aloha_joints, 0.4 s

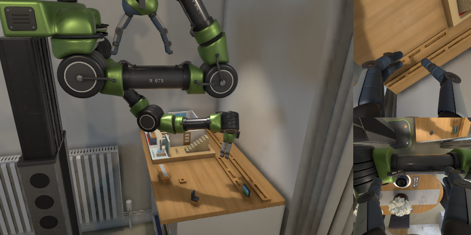R joints 4 80 131 3 108 -2, 243 -241 1540, 0 0 -100, 100 0 0, 126, tips 0 -75 146, 12 74 147, -12 74 147. L joints -27 36 64 -52 -94 -108, 656 53 1010, 2 23 -97, 59 78 20, 38, tips 0 28 145, 12 -27 146, -12 -27 147. Torso joints 736. Base. Camera 169 -982 1636, 21 90 -37, 97 -22 1
[-0.479, 0.620, 1.122, -0.908, -1.639, -1.882, 0.30, 0.000, 0.028, 0.145, 0.012, -0.027, 0.146, -0.012, -0.027, 0.147, 0.078, 1.404, 2.291, 0.053, 1.893, -0.043, 1.00, 0.000, -0.075, 0.146, 0.012, 0.074, 0.147, -0.012, 0.074, 0.147, 0.736, 0.000, 0.000, 0.000]

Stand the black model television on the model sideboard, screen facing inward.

[-0.567, 0.557, 1.029, -0.754, -0.960, -2.155, 0.30, 0.000, 0.028, 0.145, 0.012, -0.026, 0.146, -0.012, -0.027, 0.147, 0.078, 1.401, 2.289, 0.053, 1.897, -0.043, 1.00, 0.000, -0.075, 0.146, 0.012, 0.074, 0.147, -0.012, 0.074, 0.147, 0.736, 0.000, 0.000, 0.000]
